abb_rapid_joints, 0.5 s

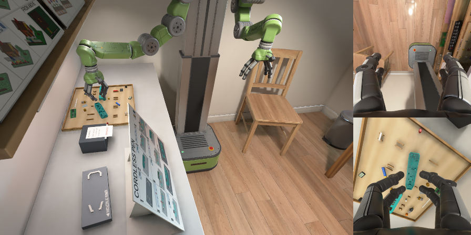R joints 71 16 32 51 138 123 124, 244 -672 121, 1 1 -100, 54 -84 0, 31, tips 18 -24 147, 18 23 146, -18 23 146, -18 -23 146. L joints -5 -60 94 82 112 158 -153, 348 171 259, 0 0 -100, 0 -100 0, 126, tips 18 74 147, 18 -74 147, -18 -74 147, -18 74 147. Torso joints 824. Base. Camera 1217 -458 734, -75 18 -63, 19 98 5
T_ROB_R: MoveAbsJ [71.2,15.8,31.9,51.4,137.9,123.1,123.6], vmax, fine, tool0;
T_ROB_R: g_MoveTo 31.1;
T_ROB_R: Set_thumb [18.4,-23.8,146.6];
T_ROB_R: Set_index [18.4,23.3,146.3];
T_ROB_R: Set_middle [-18.4,23.3,146.3];
T_ROB_R: Set_ring [-18.4,-23.2,146.3];
T_ROB_L: MoveAbsJ [-5.1,-60.0,94.2,82.1,111.6,157.7,-153.3], vmax, fine, tool0;
T_ROB_L: g_MoveTo 126.1;
T_ROB_L: Set_thumb [18.4,74.0,146.6];
T_ROB_L: Set_index [18.4,-74.1,146.5];
T_ROB_L: Set_middle [-18.4,-74.1,146.5];
T_ROB_L: Set_ring [-18.4,74.1,146.5];
Set_torso [823.7];
Set_base [0.0,0.0,0.0];

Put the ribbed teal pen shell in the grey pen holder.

T_ROB_R: MoveAbsJ [74.8,22.7,23.3,47.1,143.1,113.4,132.9], vmax, fine, tool0;
T_ROB_R: Set_thumb [18.4,-24.0,146.7];
T_ROB_R: Set_index [18.4,23.6,146.4];
T_ROB_R: Set_middle [-18.4,23.6,146.4];
T_ROB_R: Set_ring [-18.4,-23.5,146.4];
T_ROB_L: MoveAbsJ [-5.1,-60.0,94.2,82.0,111.6,157.6,-153.3], vmax, fine, tool0;
Set_base [0.1,0.0,0.0];
